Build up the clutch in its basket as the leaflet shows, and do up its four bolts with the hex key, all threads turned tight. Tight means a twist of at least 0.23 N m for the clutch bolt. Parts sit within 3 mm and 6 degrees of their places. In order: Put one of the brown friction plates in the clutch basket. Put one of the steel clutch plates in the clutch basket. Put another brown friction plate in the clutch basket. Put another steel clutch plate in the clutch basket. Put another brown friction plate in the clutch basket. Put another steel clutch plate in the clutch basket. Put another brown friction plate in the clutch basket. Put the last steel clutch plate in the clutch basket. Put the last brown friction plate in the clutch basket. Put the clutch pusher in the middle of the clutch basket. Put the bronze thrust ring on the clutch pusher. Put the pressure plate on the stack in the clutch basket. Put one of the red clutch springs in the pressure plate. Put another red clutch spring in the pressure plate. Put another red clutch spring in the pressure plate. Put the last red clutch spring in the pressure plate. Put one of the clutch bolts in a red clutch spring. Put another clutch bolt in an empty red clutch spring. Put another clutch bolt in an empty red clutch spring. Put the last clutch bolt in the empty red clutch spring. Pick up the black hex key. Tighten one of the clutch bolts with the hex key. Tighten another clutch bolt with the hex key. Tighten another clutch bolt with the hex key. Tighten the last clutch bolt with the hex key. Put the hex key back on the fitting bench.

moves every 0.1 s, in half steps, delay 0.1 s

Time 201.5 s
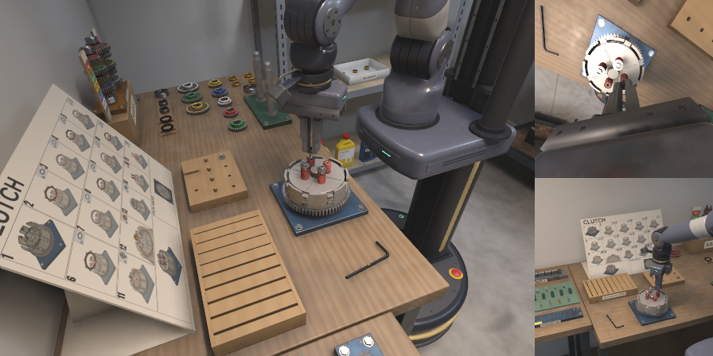C539 R518584377500600500411500545008e569475423

R501504502
R501504502
R501508502
R501510502
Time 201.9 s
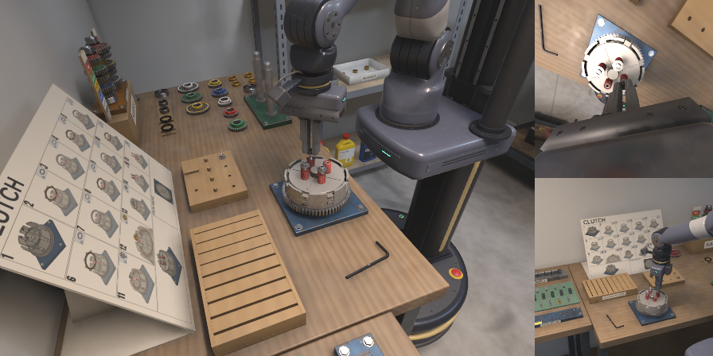C539 R518585377500600500411500545008e568475423

R501510502
R499506503
hold
R501498502500500500510
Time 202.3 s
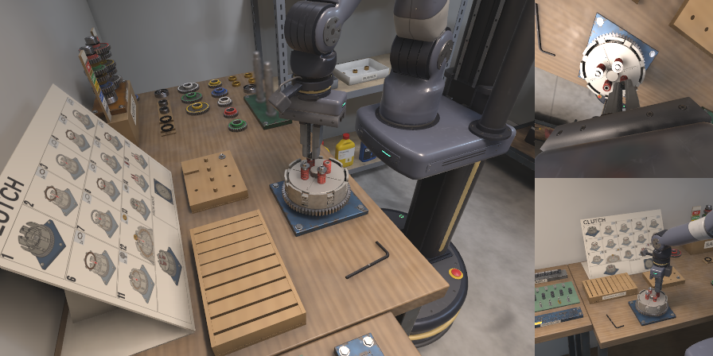C539 R518587377500600500411500545008e568476422

R501498502500500500508
hold
hold
hold
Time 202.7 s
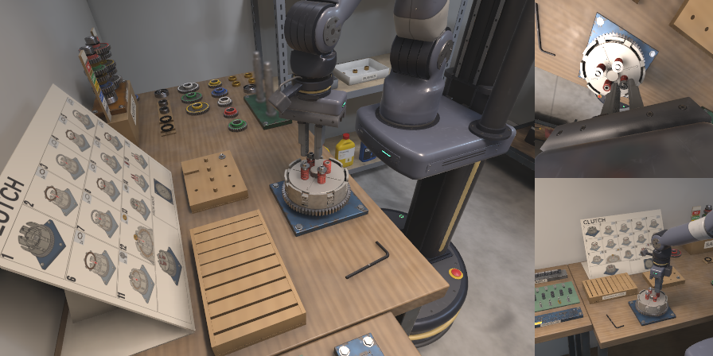C539 R518587377500600500411500545016e568476422

hold
R496482505500500500506
R484468512
R455478530
R426498547
R410514556
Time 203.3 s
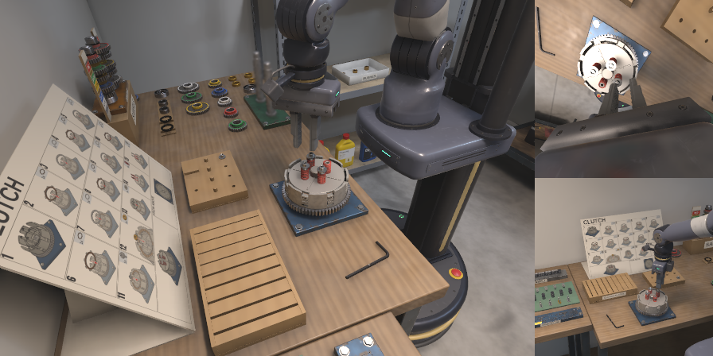C539 R512582381500600500411500545022e565476424

R409524557
R412532555
R415538553
R415542553
